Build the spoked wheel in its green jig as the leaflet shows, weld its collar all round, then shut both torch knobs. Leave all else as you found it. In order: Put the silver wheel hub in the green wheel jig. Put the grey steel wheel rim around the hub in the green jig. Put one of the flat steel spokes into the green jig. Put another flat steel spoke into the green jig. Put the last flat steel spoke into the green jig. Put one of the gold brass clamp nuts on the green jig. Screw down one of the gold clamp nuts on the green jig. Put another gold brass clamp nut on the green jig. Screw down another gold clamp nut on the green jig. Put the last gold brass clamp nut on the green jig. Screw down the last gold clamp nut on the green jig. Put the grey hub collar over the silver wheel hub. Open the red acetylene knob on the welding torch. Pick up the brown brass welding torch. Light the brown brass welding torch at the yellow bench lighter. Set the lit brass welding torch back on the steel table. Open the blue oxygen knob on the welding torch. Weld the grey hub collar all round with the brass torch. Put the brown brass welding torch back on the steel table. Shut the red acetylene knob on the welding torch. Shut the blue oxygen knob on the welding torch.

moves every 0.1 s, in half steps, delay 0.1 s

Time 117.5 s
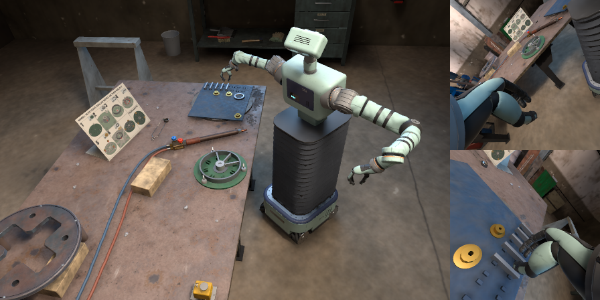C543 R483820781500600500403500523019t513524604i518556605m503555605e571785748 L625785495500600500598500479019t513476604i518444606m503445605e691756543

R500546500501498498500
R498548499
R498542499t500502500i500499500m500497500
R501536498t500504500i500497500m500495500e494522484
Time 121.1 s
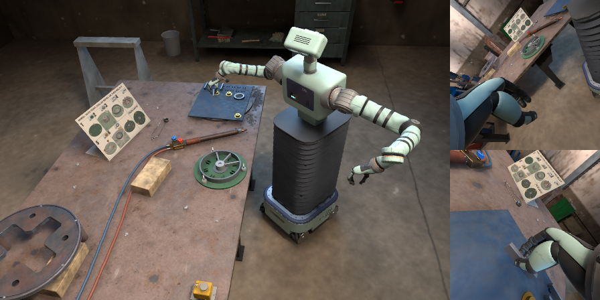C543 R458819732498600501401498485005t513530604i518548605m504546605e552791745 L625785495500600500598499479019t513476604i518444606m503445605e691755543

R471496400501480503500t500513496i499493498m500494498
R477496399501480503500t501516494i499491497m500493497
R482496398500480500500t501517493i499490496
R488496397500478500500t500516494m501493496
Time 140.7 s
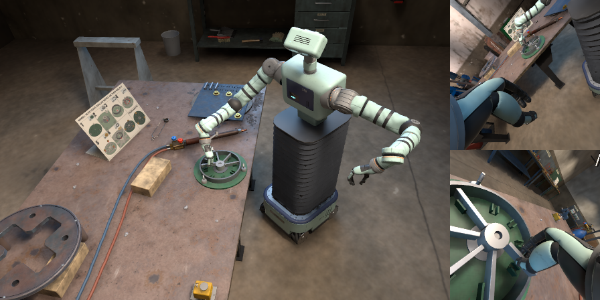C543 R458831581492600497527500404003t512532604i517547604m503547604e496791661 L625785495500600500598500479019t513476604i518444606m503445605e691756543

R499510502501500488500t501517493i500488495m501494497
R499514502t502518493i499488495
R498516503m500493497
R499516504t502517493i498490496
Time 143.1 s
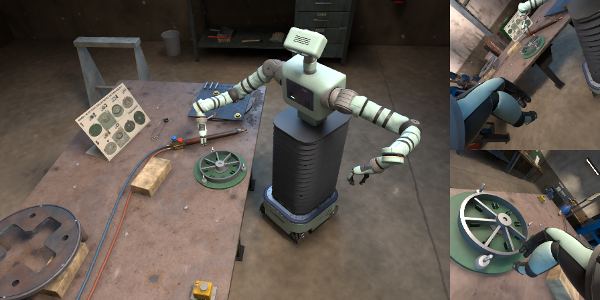C543 R450818620498600498490498401019t513523604i518555605m503555605e497794697 L625785495500600500598500479019t513476604i518444606m503445605e691756543

R482500609501532498500
R486498606501532498500
R488498606501530498500e539498570
R493498606500530500500
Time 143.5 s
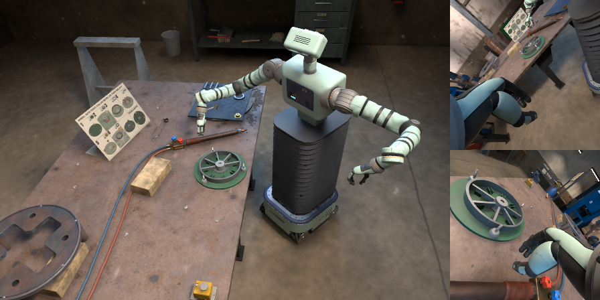C543 R447818644499600498466498406020t513523604i518556605m503556605e505793715 L625785495500600500598500479019t513476604i518444606m503445605e691756543

R497498607500530500500
R499498608501530498500
R502500608501530498500e552494555
R503500606503530499500e554496549
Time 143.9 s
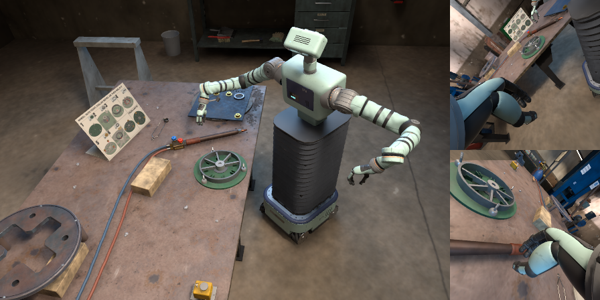C543 R447818665499600498447498415020t513523604i518556605m503556605e517791730 L625785495500600500598500479019t513476604i518444606m503445605e691756543

R503500606503530499500e553494543
R503498606500530500500e553494539
R505498607500530500500e551494535
R505500607501532498500e547494530
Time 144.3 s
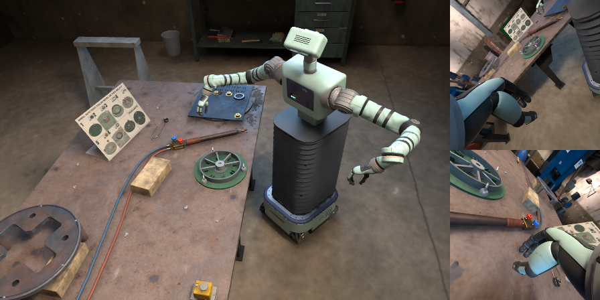C543 R447818688498600498429498430020t513523604i518556605m503556605e529790739 L624785495500600500598500479019t513476604i518444606m503445605e691756543

R503500606501532498500
R505498607501530498500
R506500608501530498500
R507500607502532501500
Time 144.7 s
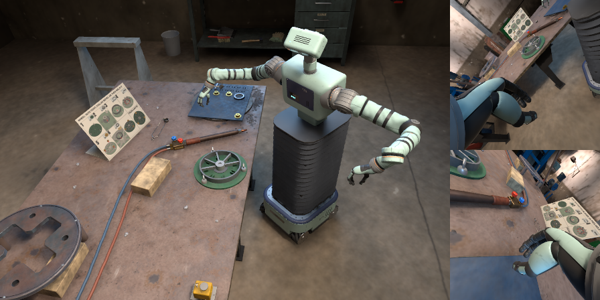C543 R449818712499600499414499448020t513523604i518556605m503556605e538788744 L625785495500600500598500479019t513476604i518444606m503445605e691756543

R512500607502532501500e537500510
R516500605501530498500e533500508
R518500604501530498500
R523500605501532498500
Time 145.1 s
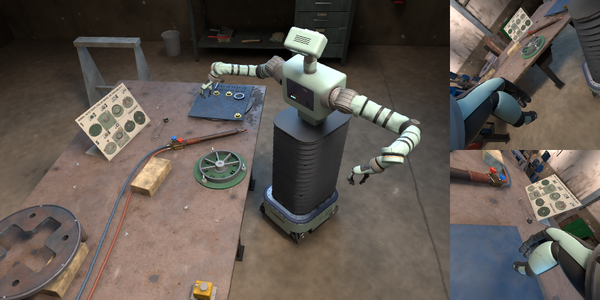C543 R451818736499600499405499470020t513523604i518556605m503556605e546787747 L625785495500600500598500479019t513476604i518444606m503445605e691756543

R526500605500532500500
R526500605500532500500
R527500603501530498500
R525502599501530498500
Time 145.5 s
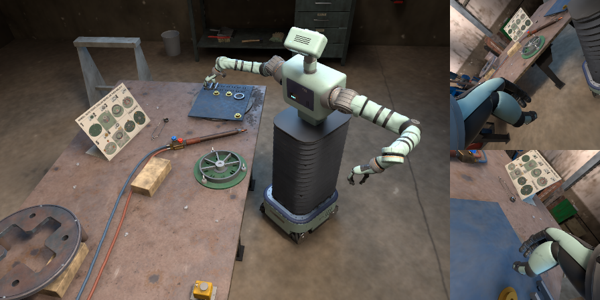C543 R457818759499600499400499493020t513523604i518556605m503556605e551784749 L625785495500600500598500479019t513476604i518444606m503445605e691756543

R524502596501530498500e505496503
R520500584503526499500
R517502567503520499500
R514502553501516498500
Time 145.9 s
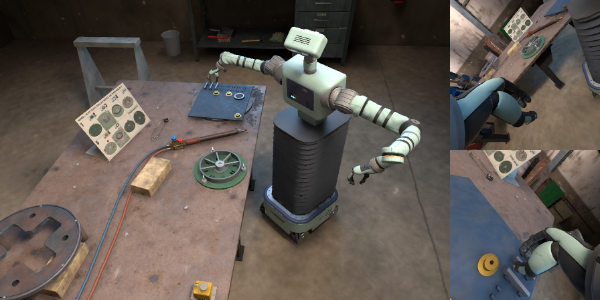C543 R462818779499600499401499514020t513523604i518556605m503556605e552782750 L625785496500600500598500479019t513476604i518444606m503445605e691756543

R511502541500512500500
R507504532500508500500
R504504522
R502502511503502499500
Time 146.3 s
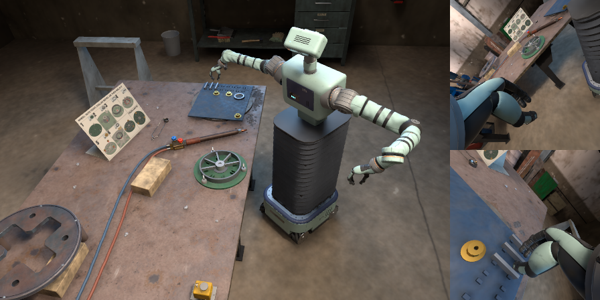C543 R464819788500600499402500522020t513523604i518556605m503556605e551781750 L625785496500600500598500479019t513476604i518444606m503445605e691756543

hold
R501498498500500500500
hold
hold
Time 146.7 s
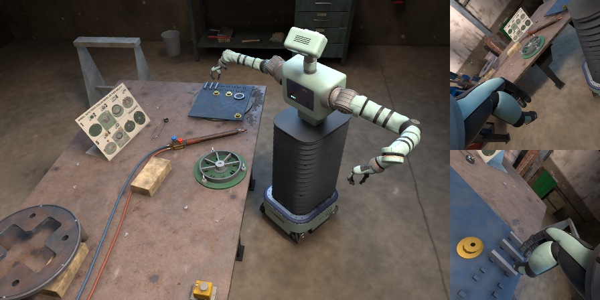C543 R464820788500600500402500522020t513523604i518556605m503556605e551781750 L625785495500600500598500479019t513476604i518444606m503445605e691756543

R499522497
R499544497
R499548497
R499544497t500502500i500498500m500497500
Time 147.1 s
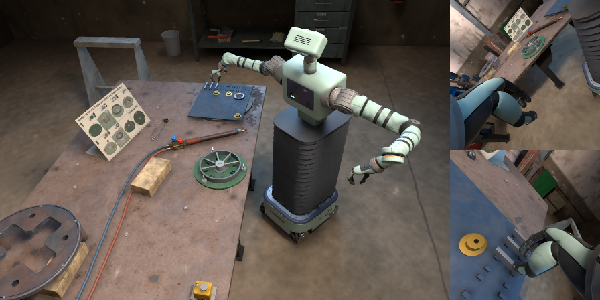C543 R464828788500600499402500522020t513523604i518556605m503556605e550785748 L625785496500600500598500479019t513476604i518444606m503445605e691756543

R500536500t500504500i500496500m500495500
R500526500m500495500
R500512500t500504500i500496500m500495500
Rt500503500i500496500m500495500
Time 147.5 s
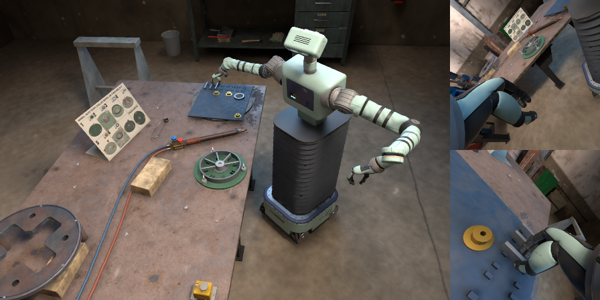C543 R464834788500600499402500522012t513527604i518552605m503550605e549787747 L625785496500600500598500479019t513476604i518444606m503445605e691756543

Rt500503500i500496500
R502498501t500503500i500496500
Rt500504499i499497499m500498499
R500496500t501514495i499492497m501494497
